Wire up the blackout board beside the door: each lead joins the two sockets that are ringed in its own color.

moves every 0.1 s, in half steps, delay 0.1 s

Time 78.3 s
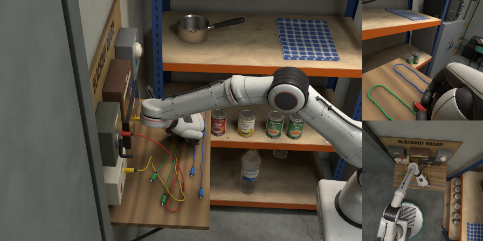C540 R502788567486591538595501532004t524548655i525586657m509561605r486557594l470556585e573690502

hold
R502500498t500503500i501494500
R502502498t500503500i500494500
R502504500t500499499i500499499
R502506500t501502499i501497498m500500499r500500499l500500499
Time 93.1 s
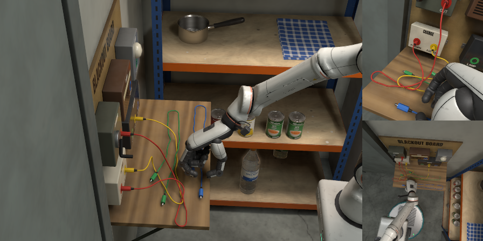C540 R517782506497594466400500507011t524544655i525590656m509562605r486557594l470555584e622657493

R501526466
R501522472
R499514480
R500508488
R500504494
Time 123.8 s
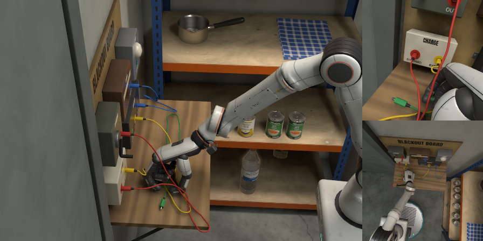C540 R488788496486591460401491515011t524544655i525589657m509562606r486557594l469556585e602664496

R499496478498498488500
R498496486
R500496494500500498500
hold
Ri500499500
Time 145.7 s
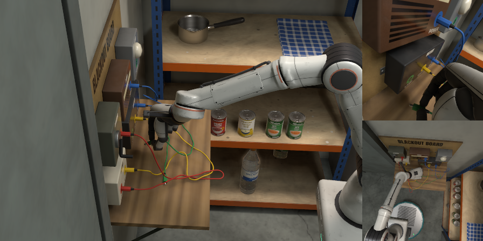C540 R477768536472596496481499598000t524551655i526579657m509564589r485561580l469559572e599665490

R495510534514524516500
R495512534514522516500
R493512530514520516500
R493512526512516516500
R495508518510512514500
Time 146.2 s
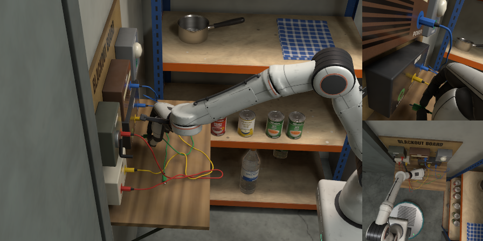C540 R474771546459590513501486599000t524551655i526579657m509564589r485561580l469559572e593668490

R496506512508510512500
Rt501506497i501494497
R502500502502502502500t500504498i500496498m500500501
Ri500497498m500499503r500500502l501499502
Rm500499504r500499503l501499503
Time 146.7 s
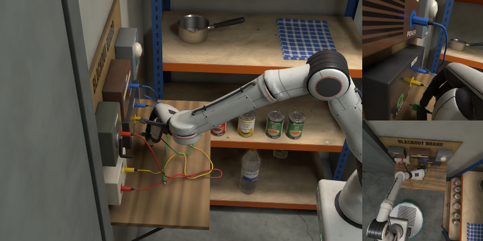C540 R473772547454587518506483598000t524551655i526579657m509563590r485561580l469559573e592669490

R500498500m500499504r500499503l501499503
R492498502500502502500r500499502
R484498504500504502500
R482498503
R484498502
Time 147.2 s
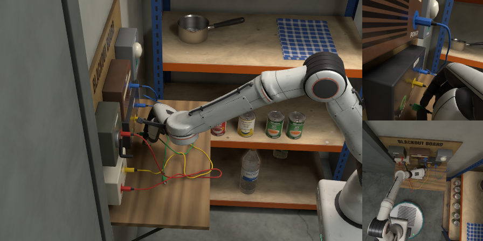C540 R470772548454587519508483598000t524551655i526579657m509562594r486559584l469558576e589671490

R488498502i501496498
R490496502r500500499
R494498500m500501499
R496498500i501495498l501500499
R498498500r500501499
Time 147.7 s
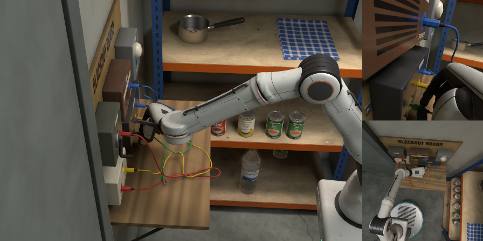C540 R467772548454587519508483598000t524551655i526579657m509563593r486559583l469558575e587673490

Rt501505498m500500499r500501498
Rm500500498l500501499
Rt501506498i501494497r500501498l500501498
Rt501509497i501492496l500501499
R500498500t503516493i503485492m500500501r500500501l501500501
R498498500t504523487i505478486r500500501l501500501
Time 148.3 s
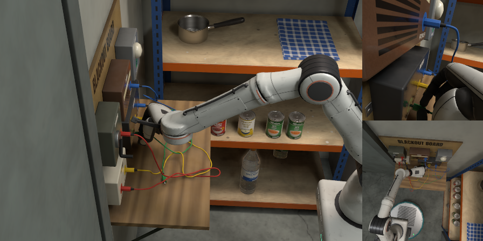C540 R467772548454587519508483598000t524552655i527579657m509563591r486561581l469559574e587673491

R498496500t504524487i504477485m500500499r499500499l501500500
R496496500l500500499
R496496500m500501498
R494494500i505477485r500501498l500500499
R490492500
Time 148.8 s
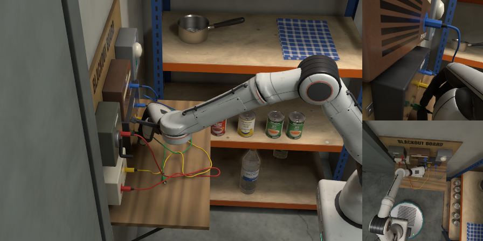C540 R466771548454587519508483598000t523552655i526579657m509564590r485561580l469559573e587673490

R490490500
R488492498
R486496496
R486498500
R490500504
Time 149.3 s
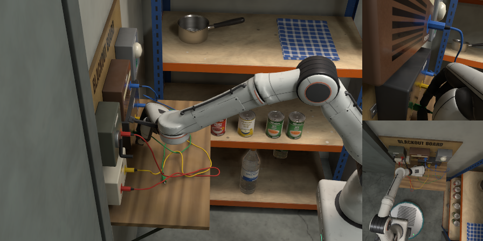C540 R465771548454587519508483598000t523552655i526579657m509564590r486561580l469559572e585674491

R490498504
R488496506
R488496504
R486498500
hold
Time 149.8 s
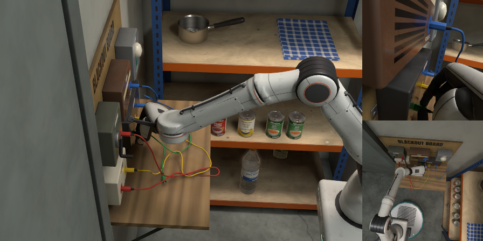C540 R464771548454587519508483598000t522552655i526579657m509564590r486561580l469559572e585674491

hold
R494498500t504518491i504482490
R502498500t501506497i501493497
R502498500t500499500i500501500
R502498500t500498500
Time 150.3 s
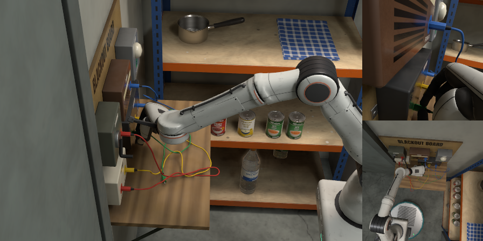C540 R465771548454587519508483598000t522552655i526579657m509564590r486561580l469559572e586674491

R502496498t500498500i500502500
R504494498t500498500i500503500
R508486498t500495500i499507500m500499502r500499502l500499502
R512478494500498498500t502493500i499509499m500499508r500500505
R516466486500492494500t502495500i499506499m500497510r500498505l501498507
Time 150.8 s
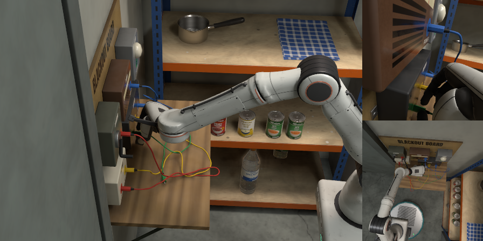C540 R466768547454587519507483598008t522546655i525587657m509563593r486560582l468558574e588672490

R521460479500486488500m499499510r500495506l501499505
R521460467501480482500t501500500m499500507r500497506l502497505
R519470459499474478500m500500503r500498505l501498504
R519474455497472478500m500500503l501499504
R521476459497474478500r500500503
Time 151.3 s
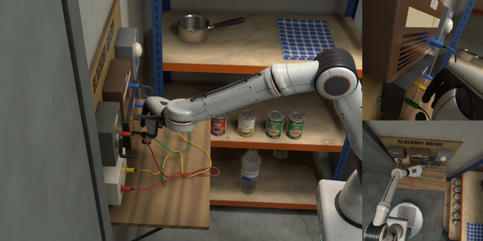C540 R471760537466594511485483597011t524544655i525590657m509561603r486556590l470555582e597666488

R519480461497474478500l501500502
R519486463497472480500r500501502l500500502
R519490467495472480500r500501502
R519492473493474480500
R517496477493474480500
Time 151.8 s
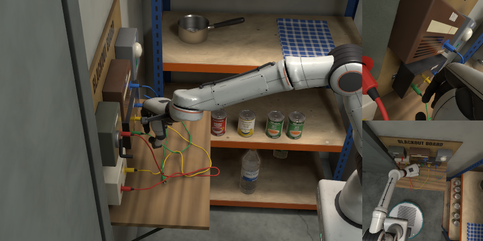C540 R477757527484599501458492591011t524544655i525590657m509561605r486557594l469555585e603663487

R517500480493474482500
R516504484492474484500
R518508491490474484500
R518512495488474486500
R516516498488474488500
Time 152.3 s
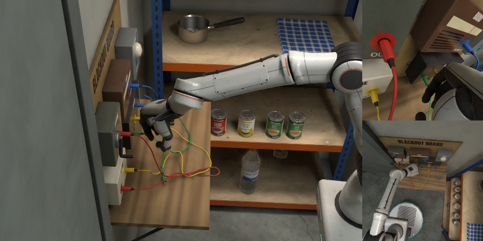C540 R483760522503600491435508576011t524544655i525590657m509561605r486557594l469555585e604662489

R516522504486472492500
R516526510486474496500
R516528516486476500500
R513530518486476504500
R511530522486478508500
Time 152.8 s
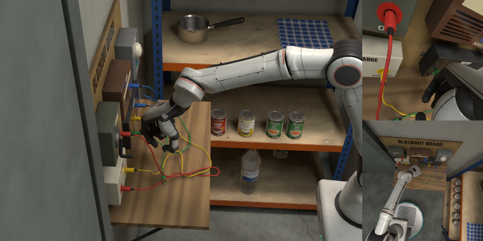C540 R486767525508598481419518555011t524544655i525590657m509561605r486557594l469555585e603663494

R511530522486482512500
R509526520488486514500
R507522518492486516500
R508520514494488516500
R506516512494490514500
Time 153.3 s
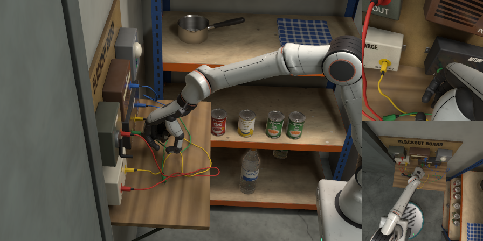C540 R487774529501596473410513543011t524544655i525590657m509561605r486557594l469555585e604664499

R504514508494490514500
R504512506494490516500
R504508504494492514500
R504506502496492514500
R502504500498494512500
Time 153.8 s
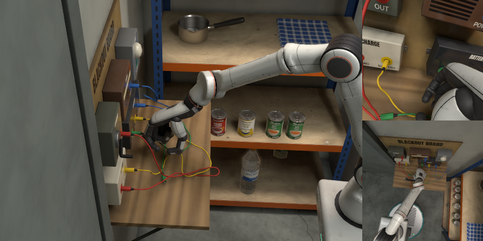C540 R487777531491594468406503534011t524544655i525590657m509561605r486557594l469555585e604665503

R502502500498496508500
hold
hold
hold
R500498494500492502500
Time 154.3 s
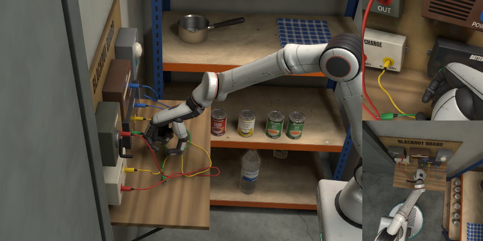C540 R487777530489594467405500531011t524544655i525590657m509561605r486557594l469555585e604665503

R500498486500484502500
R503500472500476500500
R505498460500470500500
R507498456500466500500
R509500456500466500500
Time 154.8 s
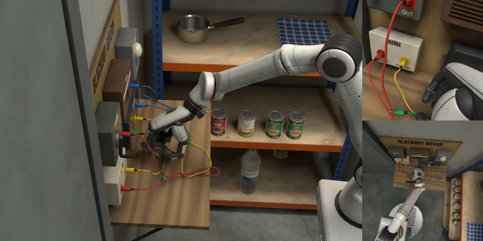C540 R488777522496594466400499508011t524544655i525590657m509561605r486557594l469555585e601666504

R509506458498466500500
R507512464498470500500
R505522474498478500500
R500528484498486500500
R498528494
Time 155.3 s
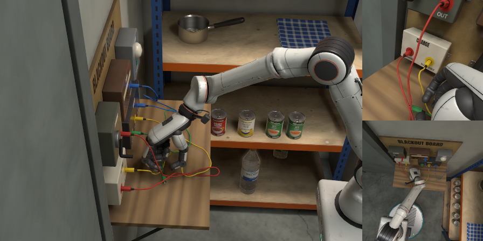C540 R489782514505594467401499484011t524544655i525590657m509561605r486557594l469555585e596670506

R496526500
R498520500500500502500
R500514500
R502506500
R502502500500500500500i500499500
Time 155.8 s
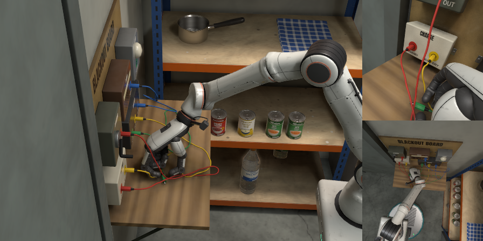C540 R488787514504594466401499484011t524544655i525590657m509561605r486557594l469555585e594672507

hold
hold
Rt500504500i501495500
hold
Rt500504500i501495500
R502500500t500503500i500495500
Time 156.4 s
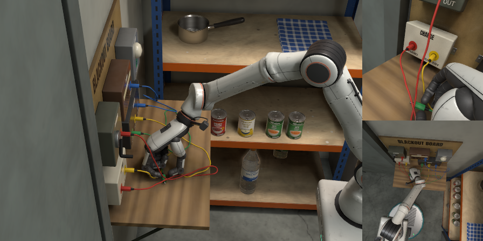C540 R488787514505594466401499483004t525548655i526585657m509561605r486557594l469555585e593672507

R502502500i500495500
R502506500t499503500i500495500
R502506500t500503500i500500499
R502506500t500504500i500501500
R502506498500500498500t500504500
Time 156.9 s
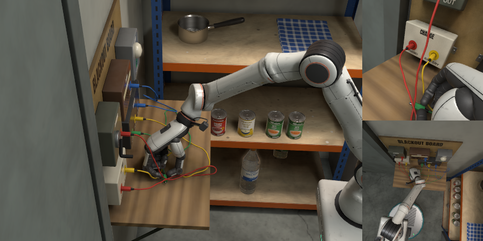C540 R488788514505594466401499484000t525553655i526582656m509562605r486557594l469555585e593672508

Rt500499500
Rt500501499i500497499m500500499r500500499l501501499
R504502500t500502498i500496498m500500496r500500496l501501497
Rt500503499m500500495l501501496
Rm500500495r500500496l501500496
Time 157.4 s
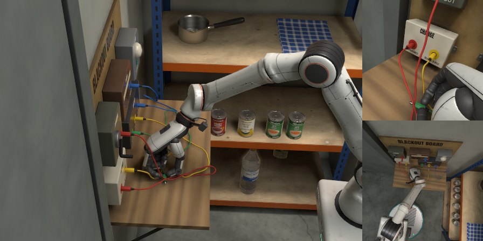C540 R488789514505594466401500483000t525553654i526582656m509562602r486557591l470556582e593673508

Rm500500496r500500496l500501496
R502498508m500500496r500501496
R499494522l500501498
R499486546500502500500r500502498
R500476564498506502500
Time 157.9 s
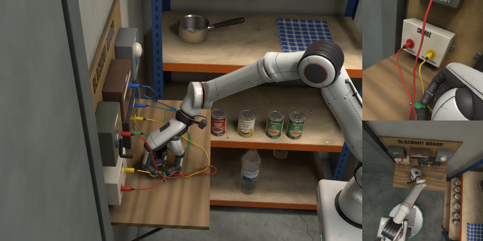C540 R487788519505594466401500484000t525553654i526582656m509562596r486558586l469557578e592674509

R514462578496512502500
R527452583496516502500i501496499m500501498r499500499l500500499
R529444583496520502500t501504498m500501497r499501498l500501498
R524442581496522502500t501505498i501495498m500501497r499501497l500501497
R516440581496522502500i501495498m500501496r500501497l501501497
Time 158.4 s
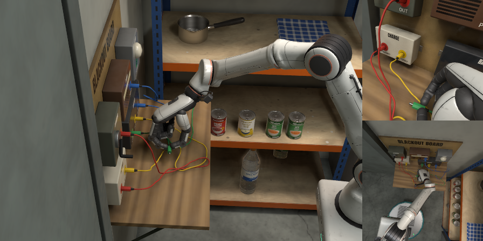C540 R492775542497593462400497500000t525553654i526581656m509563593r485560583l469558576e600671515

R510438578496522502500r500501497l501501497
R504438576496524500500m500501497r500501497
R498438576494528500500
R492440572496530500500t500503499i500496498l500500499
R488442566498530502500t500503499i500497499
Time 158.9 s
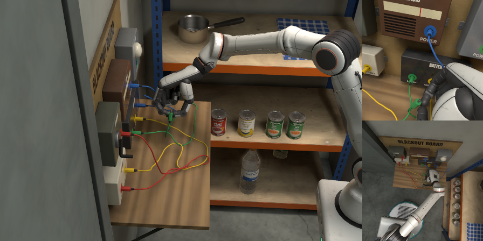C540 R492758563487590459403497525000t525557653i527577655m509564589r486560580l469559573e604670518

R486446558498532502500t500503499
R486450554498532500500t499499502i499501502m500498516r500497514l501496512
R491468532500520500500t499502502i500498502
Ri500497501r500498511
Rt500504500i501495500
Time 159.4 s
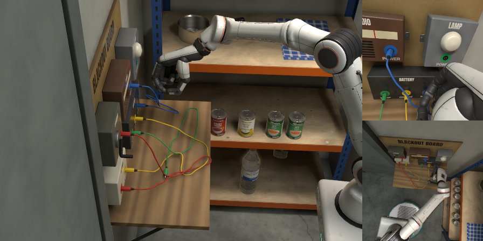C540 R488748574479590461410498544000t524558655i526576657m509562605r486557593l469555584e605670518

Rt500505500i501495499
R502498498500500500500t500501499i500498499
Rt500502498i500497498m500500499r500500499l501500499
hold
Rt501504498i501496498m500500497r500501497l501501498
Rt501503498m500500496r500500496l500501497
Ri501497498m500500495r500500496l500501497
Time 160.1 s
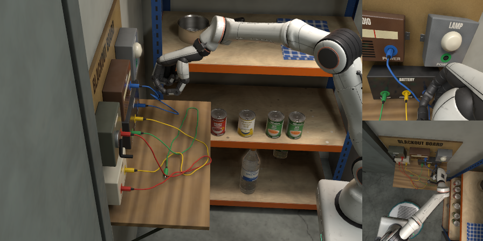C540 R488748574479590461410498544000t524558655i527575657m509562601r486557590l470556581e605670518

R504498498500498502500t500502499i500498499
R504496498500492504500t500496499i499504499m499499501r500500501l501500501
R508502496500484508500t500488501i499512500m499499505r500500503l500500502
R510512488500480512500t500485502i498515500l500500503
R515528476500478512500t500489500i499511500m500500503r500500503
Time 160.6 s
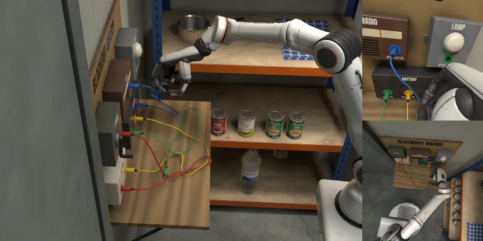C540 R489750573478589459406493534005t524548655i526586657m509561603r486557591l470556582e605671520

R515542460500478512500m500501502r500500503l500500502
R516552448500478510500t500499499r500500502l500499501
R514556436502480506500l501499501
R508558426504484502500
R502554420506488498500i499499500
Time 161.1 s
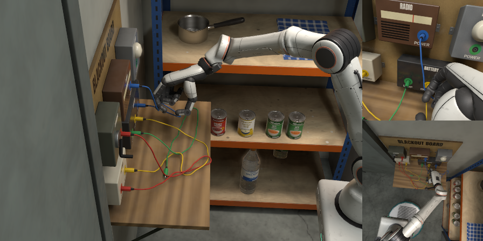C540 R492764558479588457402485516013t524543655i525591657m509562605r486557594l470555585e604671519

R499550416508488494500
R493542414508490490500t501501500i500498500
R489536416508494486500
R488530426508496484500t500501500i500498500
R490524440508498486500
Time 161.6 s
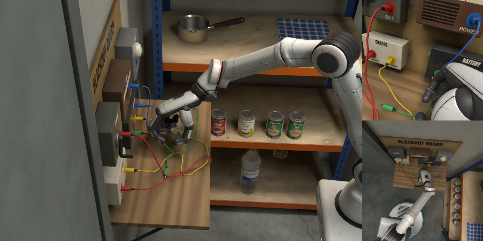C540 R490777534493593463400496507011t525544655i525590657m509562605r486557594l470555585e602669511

R493516462506498490500
R499508480504500494500
R500502492502500498500
hold
hold
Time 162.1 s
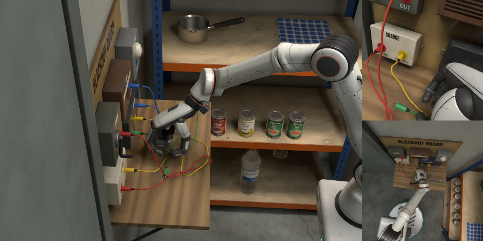C540 R490779530497594466400499507011t524544655i525590657m509562605r486557594l470555585e600668508

R500496490
R501496480
R501504468
R503514462
R503522466
R501524474
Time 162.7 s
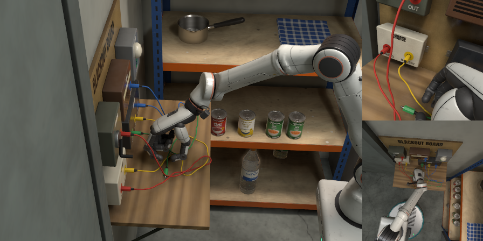C540 R489782523497594466400499507011t524544655i525590657m509562605r486557594l470555585e600667505

R500524486
R500520492
R500514498
R500508500
R502502500
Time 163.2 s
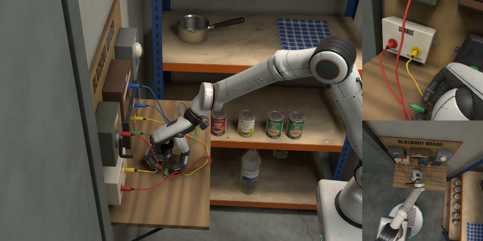C540 R489787521497594466400499507011t524544655i525590657m509562605r486557594l470555585e598669506

hold
Ri500500499
hold
Rt500502500i500497500
Rt500504500i500495500
Rt500504500
Rt500504500i501495500
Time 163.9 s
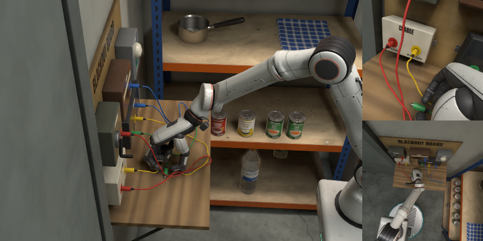C540 R489787521497594466400499507005t524548655i525586657m509562605r486557594l470555585e598669506

Ri501495500
R502502500t500503500i501495500
R502506500t500503500i500495500
R502506500t500504500i500495500
R502504500t500499500i499500500
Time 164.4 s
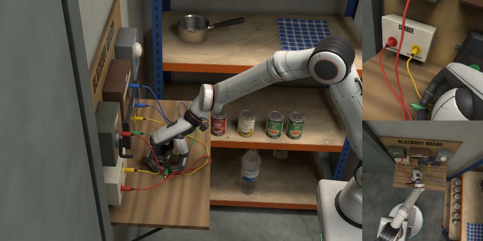C540 R489788521497594466400499507000t524551655i526580657m509562605r486557594l470555585e598669506

Rt500502499i500497499r500500499
Rt501504498i501495498m500500496r500500496l500501497
Rl501500496
Rm500500495r500500496l501500496
Rm500500495r500500496l500501496
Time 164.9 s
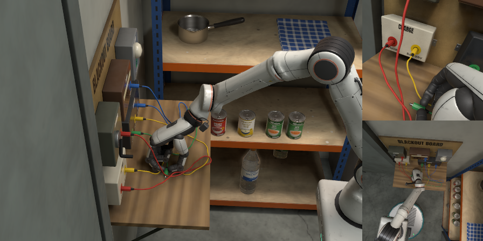C540 R489788521496594466400499507000t525551655i526579657m509562601r486557590l470556581e598669506

Rt500505498i501495498r500500496l500501496
Rt500506498m500500496r500501496l500501497
R504494502i501494497m500500496r500501497l500501497
R506482504498500498500t501507497i501493497m500501496r499501497
R510466502498508496500i501492496m500501497r499502498l500501498
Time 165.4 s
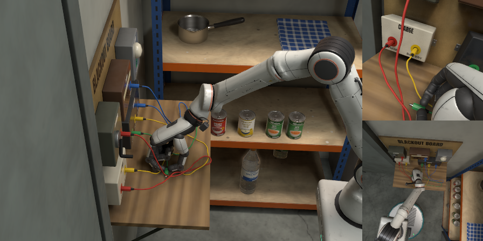C540 R489787521497594465400500507000t524552655i526579657m509563594r486558584l470558576e598669506

R516456500496514494500t501508496m500501498r499502498
R522448495492516496500
R528442495490516496500t501510496i502491495m500500498r500502498l500501498
R530438497490516498500
R530434499490516498500
